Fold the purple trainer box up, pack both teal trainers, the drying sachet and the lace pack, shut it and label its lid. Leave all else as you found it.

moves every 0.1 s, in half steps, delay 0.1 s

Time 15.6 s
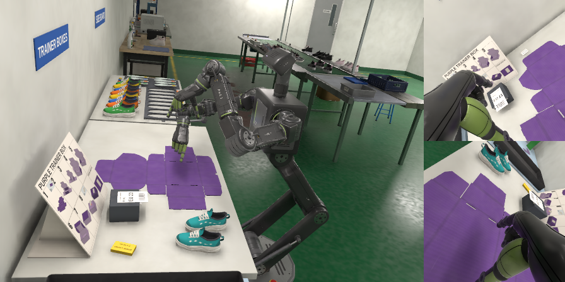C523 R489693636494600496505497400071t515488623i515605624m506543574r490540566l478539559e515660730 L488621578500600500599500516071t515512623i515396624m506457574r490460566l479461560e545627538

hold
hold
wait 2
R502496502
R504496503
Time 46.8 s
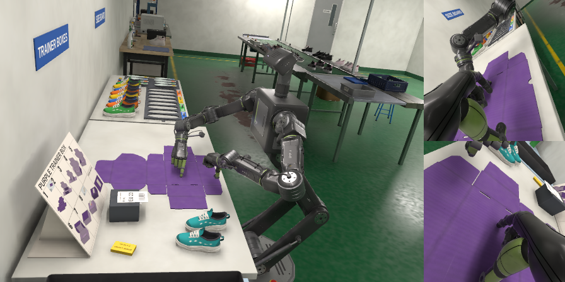C523 R490714636499600495505495400080t514479617i515605624m506543574r490540566l478539559e520670729 L525697614482592534542538418039t515490614i515416616m506456574r490460566l479461559e593656521

L488514559
L489528555
L491538545
L492544535
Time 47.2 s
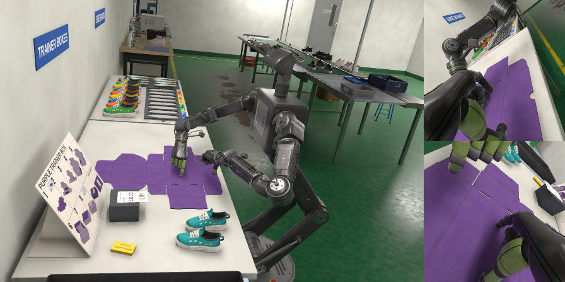C523 R490714636500600495505495400080t514479617i515605624m506543574r490540566l478539559e520670729 L523701626482591536541540418039t515491616i515416616m506456574r490460566l479461559e586667527

L494544523
L495536515
L496526510
L497514504
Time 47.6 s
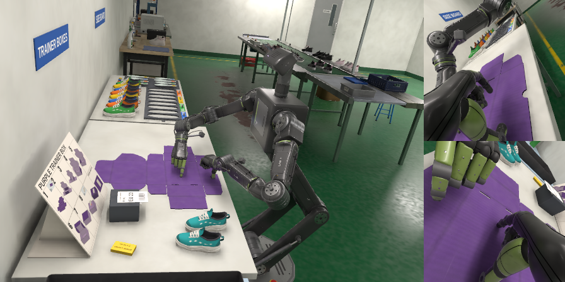C523 R490714636499600495505495400080t514479617i515605624m506543574r490540566l478539559e520670728 L523709631482592536541540418039t515491616i515416616m506456575r490460566l479461559e584674532

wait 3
Rt503505503
hold
hold
L501472480498500500500t500499500i500501500
L504448454494500497500t500494499i500506499m500500499r500500499l500500499
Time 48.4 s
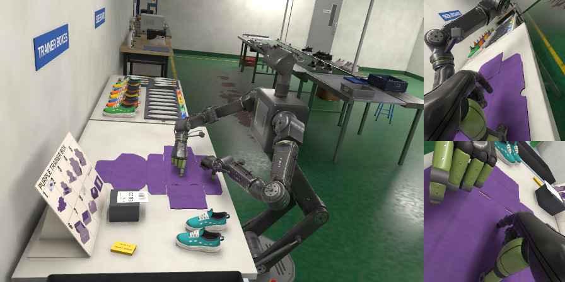C523 R490714636500600495505495400080t514479617i515605624m506543574r490540566l478539559e520670728 L523710631482592536541540418039t515491616i515416616m506456574r490460566l479461559e584675532

L508464426491500494500t500498496i500503495m500500499r499500500l501500500
L511492407487500492500t500496499i500505499r500500499
L513504397485500491500t501487497i501513497m500500497r500500498l500500498
L511508396485500491500t501498494i501503495m500500501r500500501l500500501
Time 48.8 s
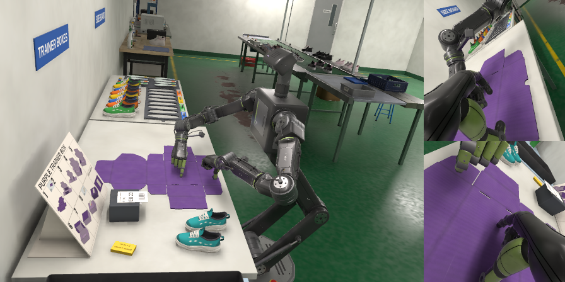C523 R490714636500600495505495400080t514479617i515605624m506543574r490540566l478539559e520670728 L525704616485594530543534416033t515487613i515420613m506456574r490460566l479461559e589661523

L510514402485502491500i501498494r500500501l500500501
L510522415487502492500t500504497i500496497m500500502
L505540448t500501498i500498499
Ri500486504 L499552480
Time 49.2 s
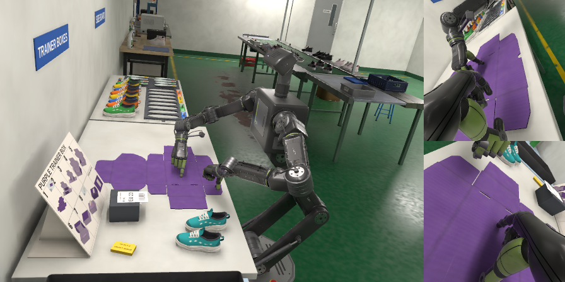C523 R490714636499600495505495400080t514479617i515605624m506543574r490540566l478539559e521670729 L528707594490597520544522413028t516484608i516424608m506456574r490460566l479461560e598648518

L498536498498500500500
L498512502
Ri501487503
L498500502
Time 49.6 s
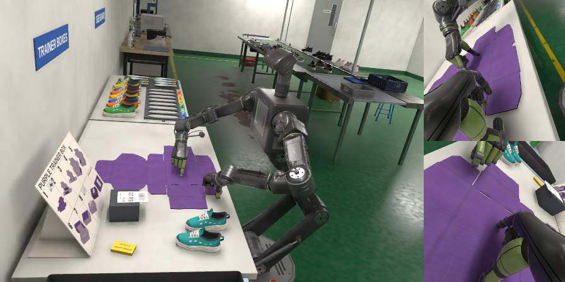C523 R490714636500600495506495400080t514479617i515604624m506543574r490540566l478539559e520670729 L528714591490598519544521413028t516483607i516423608m506456574r490460566l479461560e599650518

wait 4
L498500502
L498502502
L498506502
L498508502
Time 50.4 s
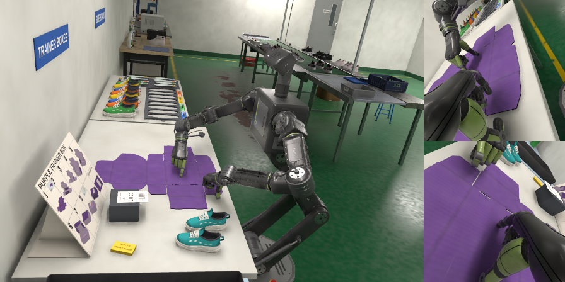C523 R490714636499600495506495400080t514479617i515605624m506543574r490540566l478539559e520670729 L528714591490598519544521413028t516483607i516423608m506456574r490460566l479461560e599650518

L498508502
L498508502
L496508501
L498500502
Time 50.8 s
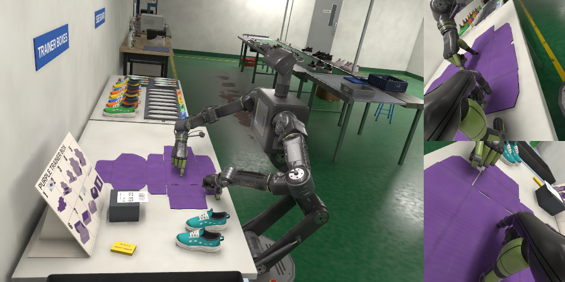C523 R490714636499600495506495400080t514479617i515605624m506543574r490540566l478539559e520670729 L528716591490598519544521413028t516483607i516423608m506456574r490460566l479461560e599651518

hold
Rt504505502 L496500501
hold
Rt504505503
hold
